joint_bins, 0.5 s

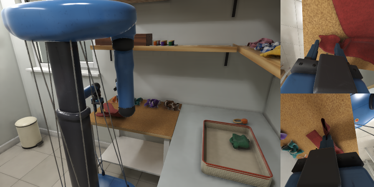R joints -32 -10 122 -6 -106 135, 351 -76 902, 14 -4 -99, -96 26 -14, 4. L joints -4 -9 105 1 -96 8, 378 190 811, 0 -2 -100, 7 -100 2, 54. Torso joints 737. Base. Camera -753 -609 1460, 88 32 -35, 34 -94 -2

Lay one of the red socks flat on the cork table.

128 128 128 128 128 128 17 129 128 117 129 140 126 132 128 128 128 128
